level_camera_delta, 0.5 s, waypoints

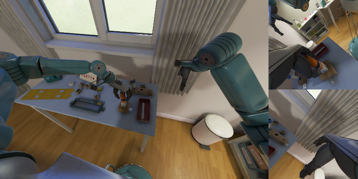R 238 300 344, 0 100 0, 29 0 96, 96, tips 15 -12 123, 21 106 124, 4 106 125. L -68 427 333, -1 100 0, -99 -1 11, 37, tips 15 -20 124, 24 -73 126, 6 -72 125. Base. Camera 546, 0 73 69, 100 0 0

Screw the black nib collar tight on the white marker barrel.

R500499500500500500500 L500498500500419500501t500500500i500500500m500500500 B500500500
